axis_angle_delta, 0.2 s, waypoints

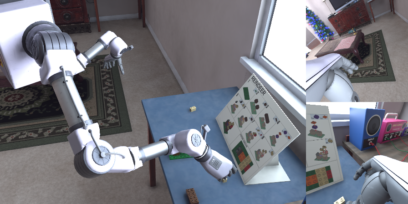R 432 -616 855, 46 16 -87, 22 -97 -6, 31, tips 15 15 124, 23 78 126, 5 44 74, -11 40 66, -27 37 59. L 520 273 865, 12 0 -99, 4 -100 0, 96, tips 15 12 123, 26 -105 124, 5 -106 125, -16 -106 122, -40 -102 103. Base. Camera -181 -999 1664, 49 64 -59, 79 -61 -2

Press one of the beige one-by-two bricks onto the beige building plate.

right position: 0.8 0.1 -1.7; rotation: 0.04 -0.04 1.00 13.5; thumb: 0.0 0.0 0.0; index: 0.0 0.0 0.0; middle: 0.0 0.0 -0.1; ring: 0.0 0.0 0.0; little: 0.0 0.1 0.0
left position: 0.0 0.0 0.0
base: 0.0 0.0 0.0
